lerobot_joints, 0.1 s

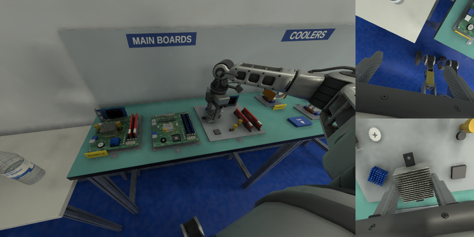R joints 82 65 -86 94 -93 87 -52, 453 -359 40, 0 0 -100, -99 15 0, 55. L joints 111 65 -85 101 104 -111 39, 403 330 235, 0 0 -100, 0 -100 0, 110. Torso joints 388. Base. Camera 116 -33 409, 68 -29 -68, -39 -92 0
{"right_j1.pos": 82.2, "right_j2.pos": 64.9, "right_j3.pos": -86.3, "right_j4.pos": 94.4, "right_j5.pos": -93.4, "right_j6.pos": 86.8, "right_j7.pos": -51.9, "right_grip.pos": 50, "left_j1.pos": 110.6, "left_j2.pos": 65.1, "left_j3.pos": -85.3, "left_j4.pos": 101.3, "left_j5.pos": 103.8, "left_j6.pos": -110.9, "left_j7.pos": 39.1, "left_grip.pos": 100, "t1.pos": 387.9, "forward.pos": 0.0, "left.pos": 0.0, "turn_left.pos": 0.0}

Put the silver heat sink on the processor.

{"right_j1.pos": 84.4, "right_j2.pos": 60.9, "right_j3.pos": -85.8, "right_j4.pos": 96.8, "right_j5.pos": -92.6, "right_j6.pos": 89.6, "right_j7.pos": -44.6, "right_grip.pos": 41, "left_j1.pos": 110.7, "left_j2.pos": 65.0, "left_j3.pos": -85.2, "left_j4.pos": 101.2, "left_j5.pos": 103.8, "left_j6.pos": -111.1, "left_j7.pos": 39.1, "left_grip.pos": 100, "t1.pos": 386.8, "forward.pos": -0.2, "left.pos": 0.0, "turn_left.pos": 0.0}
